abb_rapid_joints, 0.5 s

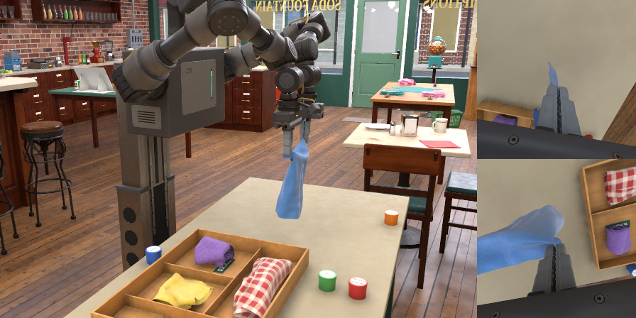R joints 124 6 -124 106 -53 25 5, 488 -76 309, 0 -1 -100, 5 -100 1, 2. L joints 115 17 -111 112 -66 17 100, 472 108 304, 0 -4 -100, 100 9 0, 2. Torso joints 824. Base. Camera 1000 -1351 657, -45 85 -26, 88 47 0
T_ROB_R: MoveAbsJ [123.6,5.7,-124.3,105.7,-52.6,24.8,4.9], vmax, fine, tool0;
T_ROB_R: g_MoveTo 1.9;
T_ROB_L: MoveAbsJ [115.4,16.9,-111.2,112.2,-65.8,17.1,100.4], vmax, fine, tool0;
T_ROB_L: g_MoveTo 1.7;
Set_torso [823.8];
Set_base [0.0,0.0,0.0];

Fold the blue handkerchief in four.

T_ROB_R: MoveAbsJ [123.4,5.8,-124.6,106.3,-52.2,24.1,2.9], vmax, fine, tool0;
T_ROB_R: g_MoveTo 0.5;
T_ROB_L: MoveAbsJ [116.4,15.1,-111.4,112.1,-67.5,18.4,100.8], vmax, fine, tool0;
T_ROB_L: g_MoveTo 0.0;
